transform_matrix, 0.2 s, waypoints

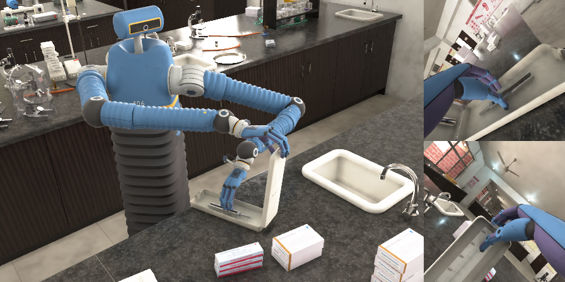R 579 663 332, 28 61 -74, 32 67 67, 40, tips 15 14 144, 23 68 142, 6 69 142, -10 69 137. L 484 467 30, 24 -9 -97, -90 34 -26, 34, tips 15 -16 144, 23 -65 142, 6 -65 142, -11 -66 137. Camera 1879 648 1125, -86 -15 -49, -14 99 -5
right matrix: -0.905 0.318 0.283 0.579 0.426 0.671 0.607 0.663 0.003 0.669 -0.743 0.332; gripper: 0.040; thumb: 0.015 0.014 0.144; index: 0.023 0.068 0.142; middle: 0.006 0.069 0.142; ring: -0.010 0.069 0.137
left matrix: -0.355 -0.903 0.243 0.484 -0.935 0.344 -0.089 0.467 -0.003 -0.258 -0.966 0.030; gripper: 0.034; thumb: 0.015 -0.016 0.144; index: 0.023 -0.065 0.142; middle: 0.006 -0.065 0.142; ring: -0.011 -0.066 0.137

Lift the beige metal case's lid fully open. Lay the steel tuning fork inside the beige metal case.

right matrix: -0.904 0.318 0.284 0.579 0.427 0.671 0.606 0.663 0.002 0.670 -0.743 0.332
left matrix: -0.355 -0.902 0.244 0.483 -0.935 0.344 -0.089 0.467 -0.003 -0.260 -0.966 0.062; thumb: 0.015 -0.017 0.144; index: 0.022 -0.065 0.142
